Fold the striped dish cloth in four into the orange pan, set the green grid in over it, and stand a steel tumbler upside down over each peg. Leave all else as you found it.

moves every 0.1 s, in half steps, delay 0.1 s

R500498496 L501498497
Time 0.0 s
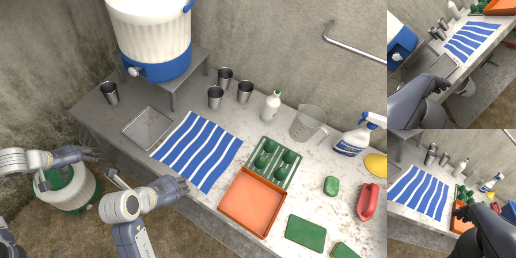C559 R482689307500600500574500568096t515488623i521606624m504606625r487607622l472604602e491679228 L403710337500600500426500432096t515512623i521394624m504394625r487393622l472396602e320704319

R501494497 L501494497
R501486497e498488501 L500486496e501488502
R498472497e500474500 L498472497e500474500
R498460497e501464502 L498460497e501462502
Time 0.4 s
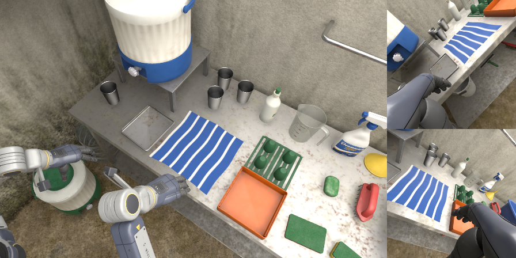C559 R482687307500600500574500568096t515488623i521606624m504606625r487607622l472604602e491677228 L403708337500600499426500432096t515512623i521394624m504394625r487393622l472396602e320703319

R500452496e498456501 L500452496e504454502
R500450496e497456502 L501450497e504454502
R501454497e497460502 L501454497e503458501
R499462498e500464500 L501462497e501464502
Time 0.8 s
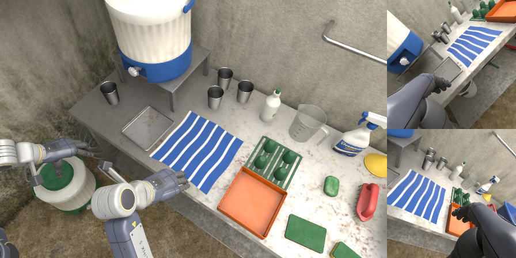C559 R482676307500600500574500568096t515488623i521606624m504606625r487607622l472604602e491668228 L403697337500600500426500432096t515512623i521394624m504394625r487393622l472396602e320693319

R501462497e500462500 L499460498e501462502
R501462497e500464500 L498460497e500462500
R500462496e501464502 L500460496e501462502
R500458496e501460502 L501458497e501460502
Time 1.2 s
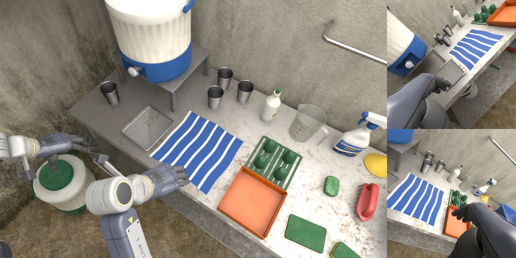C559 R482668307500600500574500568096t515488623i521606624m504606625r487607622l472604602e491659228 L403689337500600499426500432096t515512623i521394624m504394625r487393622l472396602e320684319

R501456497e500458500 L501456497e501458502
R501458497e500460500 L500458496e500460500
R500460496e500462500 L500460496e500460500
R500462496e500464500 L501462497e501462502
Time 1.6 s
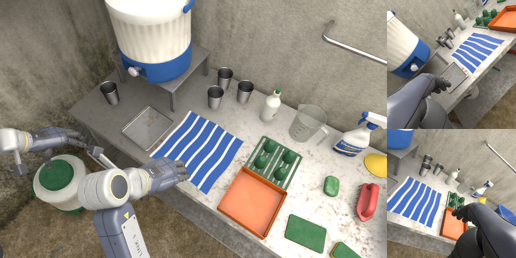C559 R482658307500600500574500568096t515488623i521606624m504606625r487607622l472604602e491650228 L403680337500600499426500432096t515512623i521394624m504394625r487393622l472396602e320675319

R500466496e501466502 L501466497e501466502
R498474497e504472500 L498474497e499472498
L498486497
R501496497
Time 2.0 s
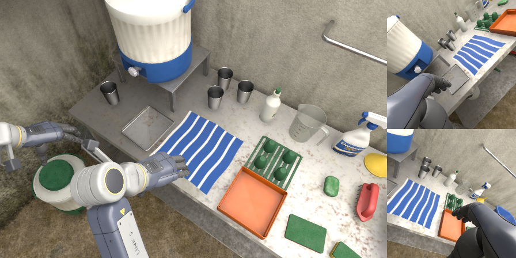C559 R482652307500600500574500568096t515488623i521606624m504606625r487607622l472604602e491642228 L403673337500600500426500432096t515512623i521394624m504394625r487393622l472396602e320667319

L501498497
hold
hold
hold
Re500512507
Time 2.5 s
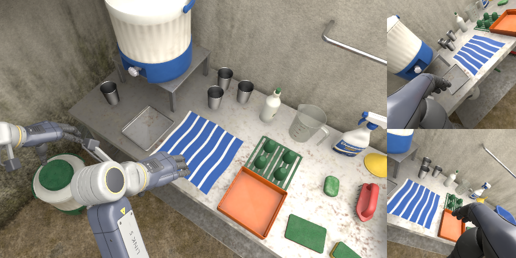C559 R482652307500600500574500568096t515488623i521606624m504606625r487607622l472604602e491642228 L403673337500600499426500432096t515512623i521394624m504394625r487393622l472396602e320667319

Re497526518
Re493532523
Re492528521
hold
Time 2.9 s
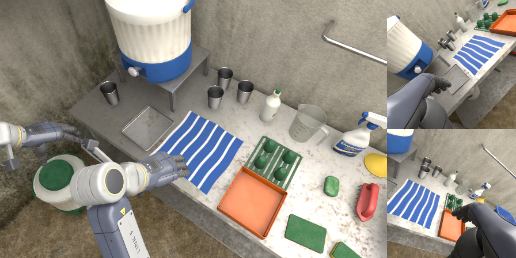C559 R482652307500600500574500568096t515488623i521606624m504606625r487607622l472604602e491646231 L403673337500600499426500432096t515512623i521394624m504394625r487393622l472396602e320667319

hold
hold
hold
B505498502
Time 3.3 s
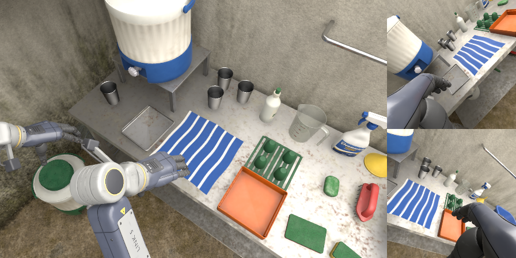C559 R482652307500600500574500568096t515488623i521606624m504606625r487607622l472604602e490648233 L403673337500600500426500432096t515512623i521394624m504394625r487393622l472396602e320667319

B512496505
B520493508
B528491510
B535489513
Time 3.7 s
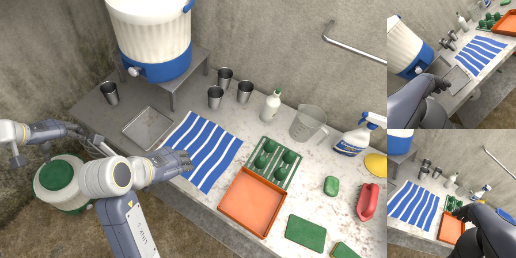C559 R487652312500600500572500569096t515488623i521606624m504606625r487607622l472604602e498648239 L408673340500600500428500431096t515512623i521394624m504394625r487393622l472396602e326667321

B541487516
B546485518
B550484519
B552483520
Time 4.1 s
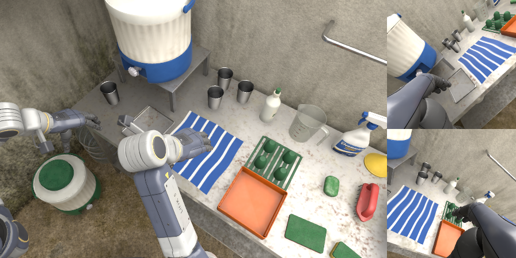C559 R501652327500600500568500573096t515488623i521606624m504606625r487607622l472604602e515648254 L420673351500600500432500427096t515512623i521394624m504394625r487393622l472396602e339667327

B554483521
B555483521
B555483520
B553483520
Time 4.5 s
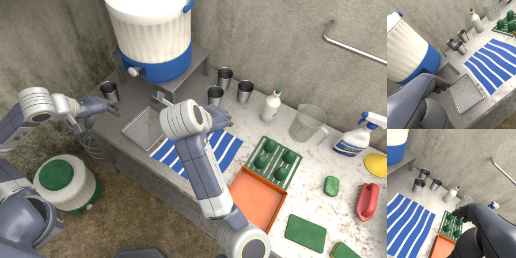C559 R515652343500600500564500577096t515488623i521606624m504606625r487607622l472604602e530648268 L433673362500600500436500423096t515512623i521394624m504394625r487393622l472396602e350667332

B550484519
R499498494 B545485518
B540487516
B534489513
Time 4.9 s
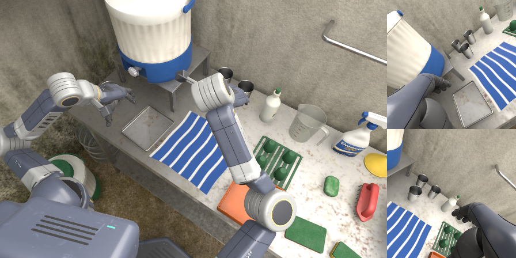C559 R527652360500600500559500581096t515488623i521606624m504606625r487607622l472604602e547648287 L444673374500600499441500420096t515512623i521394624m504394625r487393622l472396602e364667340

B528491510
B520493508
B512495505
B505498502
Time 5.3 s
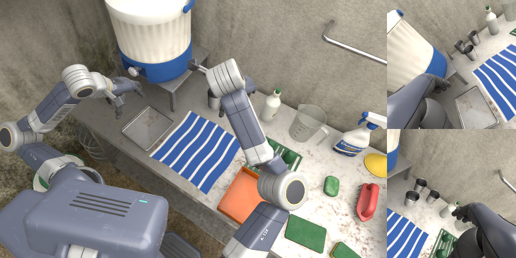C559 R533652370500600499557501582096t515488623i521606624m504606625r487607622l472604602e557648298 L450673381500600499443500418096t515512623i521394624m504394625r487393622l472396602e372667345

hold
hold
hold
hold
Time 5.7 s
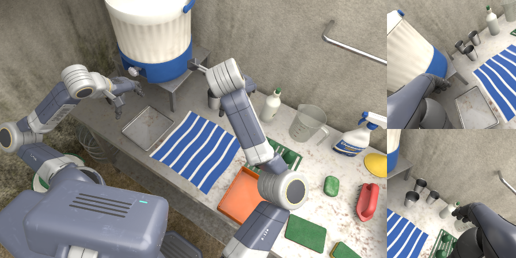C559 R533652369500600500557500582096t515488623i521606624m504606625r487607622l472604602e558648299 L449673381500600500443500418096t515512623i521394624m504394625r487393622l472396602e372667345

hold
hold
hold
hold
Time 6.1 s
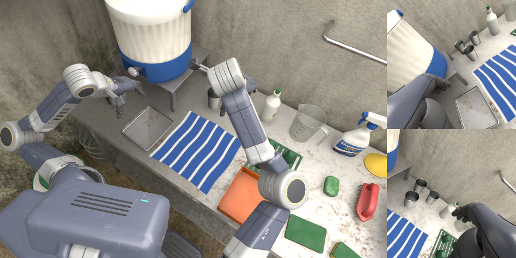C559 R534652370500600500557500582096t515488623i521606624m504606625r487607622l472604602e558648299 L450673381500600499443500418096t515512623i521394624m504394625r487393622l472396602e373667345

hold
hold
Li499500500m500507500r500502500
Li497500500m500533494r500520501l501508504
Li495500500m501555473r501552487l503537506
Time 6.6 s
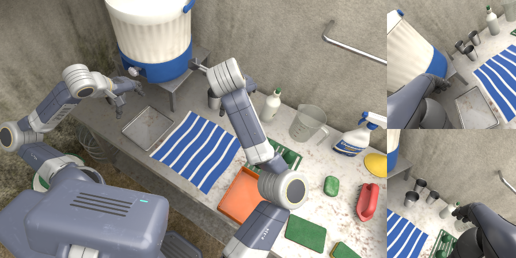C559 R533652370500600500557500582096t515488623i521606624m504606625r487607622l472604602e558648299 L450673381500600500443500418096t515512623i521394624m504395625r488394622l472396602e373667345

Li495500500m502550457r502562457l507561486
Lm502527461r502541447l506553460
Ll505526456
Lm500503492r501501488
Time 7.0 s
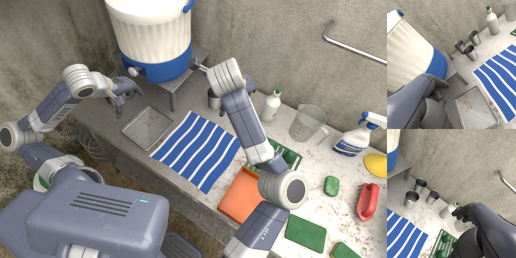C559 R533652370500600500557500582096t515488623i521606624m504606625r487607622l472604602e558648299 L450673381500600500443500418072t515512623i515395624m506455585r489459583l478457589e373667345

Lm500501495r500500498
Lm500500496r500500498
Lr500499497l500500498
Lr500500498
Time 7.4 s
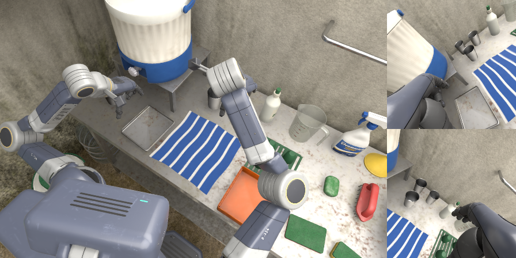C559 R533652370500600500557500582096t515488623i521606624m504606625r487607622l472604602e558648299 L450673381500600500443500418072t515512623i515395624m506457575r490460569l479462563e373667345

Lr500500498l500500498
Rm500499500
Ri498500500m500488501r500494501l500499500 Ll500500499
Ri496500500m500457488r500467498l502482507 Ll500499499
Ri495500500m502442464r502439474l505451500
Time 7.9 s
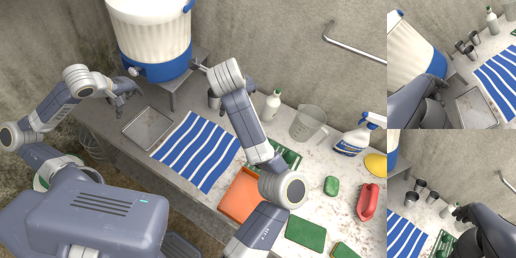C559 R533652370500600500557500582096t515488623i520606624m504598626r487602622l472603603e558648299 L450673381500600500443500418072t515512623i515395624m506456574r490460566l479462561e373667345

Rm502457455r502445453l507438474
Ri498500500m502481466r504470452l505457454
Rr502493474l503486462
Rm500498493r500499492l501500481
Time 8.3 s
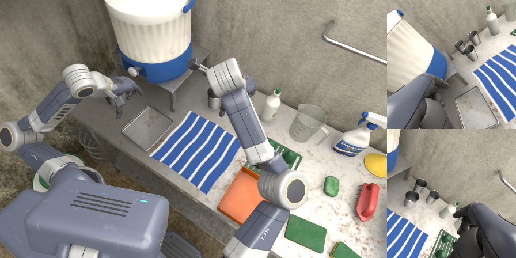C559 R533652370500600500557500582072t515488623i516605624m506544580r490540574l478538571e558648299 L450673381500600500443500418072t515512623i515395624m506456574r490460566l478461560e373667345

Rm500500495r500500495l501501493
Rr500501495
hold
hold
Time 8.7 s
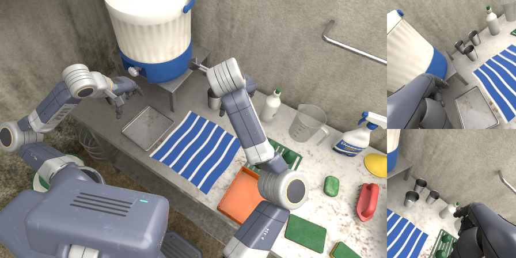C559 R533652370500600500557500582072t515488623i515606624m506544574r490540567l479539560e558648299 L450673381500600500443500418072t515512623i515395624m506456574r490460566l478461560e373667345

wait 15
R501516495t500502501i500498501 L509514499t500498501i500506502
R502538492t500510502i500490502 L523532503t500490502i500516502
R505568488t500512501i500488501e531538489 L540558509t500488501i500516501
R506592487500502500500t500513501i500489500e545530473 L552584513t500487501i500511500
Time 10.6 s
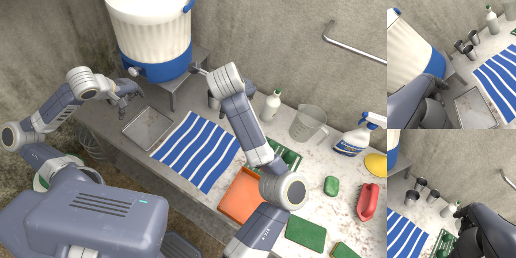C559 R533656369500600500557500582067t515490624i515601625m506544574r490540566l479539560e560651299 L452677382500600499443500418066t515510624i515402626m506456574r490460566l478461560e374669346

R507610484e547538470 L560598515500502500500i500503499
R505618481e540558474 L564602513i500503500
R503618482t500503498i500495500e530570480 L565606515502502499500t500497498
R503618482501502502500t500498499 L565606515t500502499i500505500
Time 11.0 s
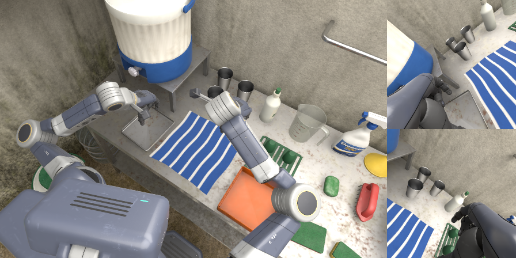C559 R535680366500600500557500582048t515504625i516590625m506544574r490540566l479539560e569661293 L465698386500600499442499418047t515496625i515413625m506456574r490460566l478461560e379678351

R503618482t500510500i500484499m500500498r500500498l500500498e521570476 L566606517t500491500i501514499m500500498r500500498l501500498
R504618484t500501500i500499500m501500500r499500500l500499500e517566474 L564606518503502501500t500499500i500501500m500500499r500500501l501500500
R506618483t500513500i500491500m500500499r500500499l500500499e509566476 L561600517t500497500i500495500m500500501r500500501
R505618481500502500500t500499499i500507500m500500501r500500501l500500501 L555590514m500500501r500500501
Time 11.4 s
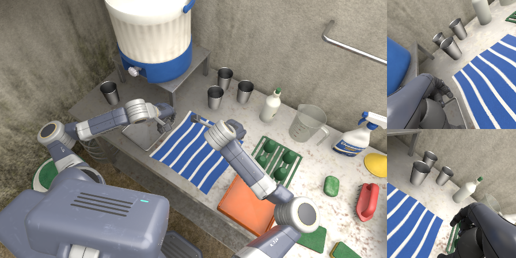C559 R535707363500600500558500581037t515509625i515579625m506544573r490540565l479539559e574677288 L479722390500600499441499419037t515491625i516423625m506456573r490460565l479461559e388690356

R504612484t500498500 L541568511502500499500
R502600485 L526542505
R502574487 L510518501
R502544492 L502502499
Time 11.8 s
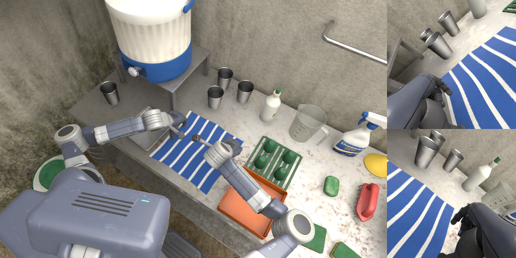C559 R536734360500600500559500581041t515508625i515585625m506544574r490540566l479539560e575694280 L489738393500600500441500420041t515492625i515415625m506456574r490460566l479461560e396698358

R502520496
R501506497
hold
hold
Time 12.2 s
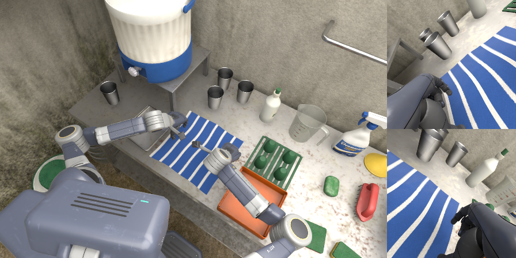C559 R536739359500600500559500581042t515508625i515585625m506544574r490540566l479539560e575695280 L489738393500600500441500419041t515492625i515415625m506456574r490460566l479461560e396698358

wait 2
R500496496 L500498496
hold
L501498497
R501498497
hold
R501500497t500503500i500495501 Lt500496500i500505500
